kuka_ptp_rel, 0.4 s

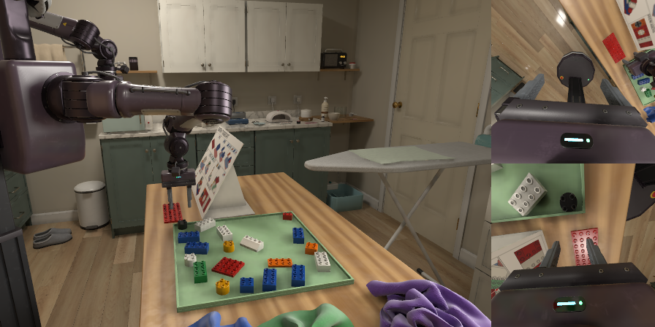R joints 87 59 -107 121 -73 -11 108, 371 -231 60, 0 0 -100, -67 74 0, 50. L joints 163 19 -128 119 -48 55 -172, 370 66 369, 0 0 -100, 0 -100 0, 110. Torso joints 740. Base. Camera -440 -956 497, 84 48 -27, 49 -87 -1

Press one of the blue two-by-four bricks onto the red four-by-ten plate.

R: PTP_REL {A1 0.89, A2 19.40, A3 -2.00, A4 4.03, A5 1.16, A6 -1.22, A7 -12.21}
R: GRIP(41.8)
L: PTP_REL {A1 0.00, A2 -0.03, A3 -0.08, A4 -0.11, A5 -0.01, A6 0.07, A7 -0.13}
